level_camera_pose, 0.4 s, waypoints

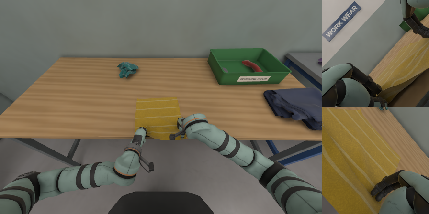R 95 527 279, 1 100 -9, -9 9 99, 41, tips 13 13 105, 18 66 105, 3 66 105. L -76 521 264, 7 84 54, -12 54 -83, 0, tips 13 -31 106, 18 -45 106, 3 -42 107. Base. Head 0 42. Camera 543, 0 77 63, 100 0 0
R524632320501600491491509599041t500500500i500500500m500500500 L481630316507584554488554417000t500500500i500500500m500500500 B500500500 E500500

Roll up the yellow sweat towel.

R522630320501600491491509599049t500496500i500504501m500506500 L481630316508584553489554416000t501484495i498509498m501507497 B499499501
